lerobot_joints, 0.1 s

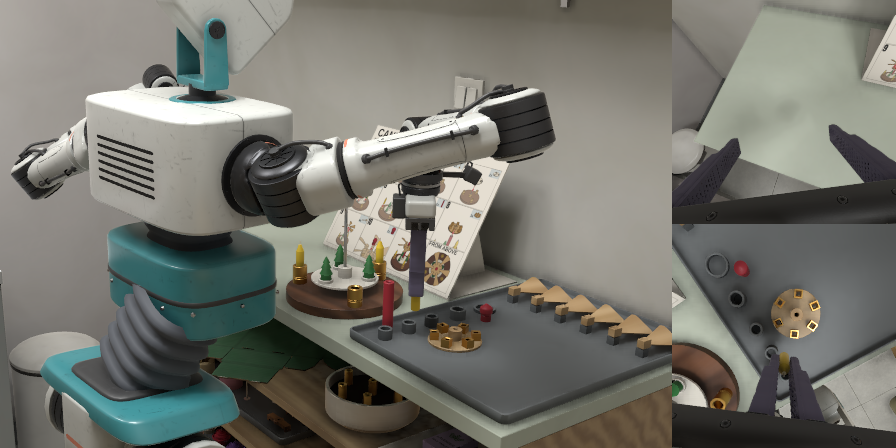R joints 117 48 -116 124 102 -76 116, 366 -187 98, 0 0 -100, -71 -70 0, 14. L joints -19 64 47 133 -114 103 -142, 371 474 159, 47 17 -87, 34 -94 0, 128. Torso joints 306. Base. Camera -683 -1168 618, 64 72 -28, 75 -66 2
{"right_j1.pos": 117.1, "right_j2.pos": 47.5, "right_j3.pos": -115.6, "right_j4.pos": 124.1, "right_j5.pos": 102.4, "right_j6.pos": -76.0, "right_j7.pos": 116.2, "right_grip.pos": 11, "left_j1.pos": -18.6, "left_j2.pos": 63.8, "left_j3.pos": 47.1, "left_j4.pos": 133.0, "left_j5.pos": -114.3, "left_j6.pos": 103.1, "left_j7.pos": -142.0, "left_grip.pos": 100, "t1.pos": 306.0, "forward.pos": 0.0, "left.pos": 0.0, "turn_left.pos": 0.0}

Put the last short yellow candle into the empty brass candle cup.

{"right_j1.pos": 121.7, "right_j2.pos": 46.3, "right_j3.pos": -112.8, "right_j4.pos": 122.5, "right_j5.pos": 108.7, "right_j6.pos": -79.6, "right_j7.pos": 116.2, "right_grip.pos": 7, "left_j1.pos": -18.5, "left_j2.pos": 63.9, "left_j3.pos": 47.1, "left_j4.pos": 132.9, "left_j5.pos": -114.2, "left_j6.pos": 103.2, "left_j7.pos": -142.0, "left_grip.pos": 100, "t1.pos": 305.1, "forward.pos": -0.1, "left.pos": 0.0, "turn_left.pos": 0.0}
